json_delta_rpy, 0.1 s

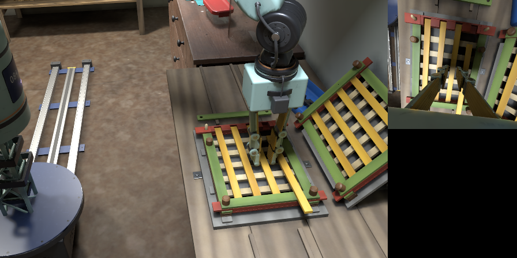R 829 -449 44, 1 0 -100, 100 0 1, 28. Camera 563 -1142 706, 10 77 -63, 99 -13 -1

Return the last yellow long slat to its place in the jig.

{"arm": {"position": {"x": 0.0, "y": 0.0, "z": 5.0}, "rotation": {"roll": -0.6, "pitch": 0.1, "yaw": 0.0}}}
